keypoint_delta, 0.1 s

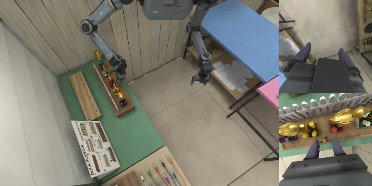R -255 1175 735, -29 95 -15, -48 -1 88, 43. L 419 1138 668, 0 100 0, -100 0 7, 94. Base. Camera 2117, -5 89 46, 100 6 0

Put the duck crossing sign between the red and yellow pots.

R501512501495500508504500491 L500500500 B500500500
